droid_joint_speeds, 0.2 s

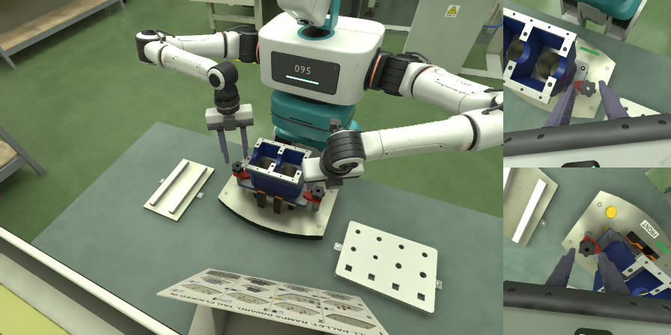R joints 105 44 -93 130 -86 81 -129, 364 -114 175, 16 11 -98, -58 81 0, 48. L joints 112 47 -109 110 -53 81 91, 345 151 177, -32 -23 -92, -58 82 0, 48. Torso joints 347. Base. Camera 818 277 796, -53 -40 -75, -51 85 -8

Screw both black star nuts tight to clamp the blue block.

[-0.07, -0.32, -0.08, -0.47, 0.31, 0.25, -0.19, 0.62, 0.27, -0.10, -0.08, 0.49, -0.52, -0.19, 0.58, 0.62, 0.000, 0.000, 0.000, 0.00]
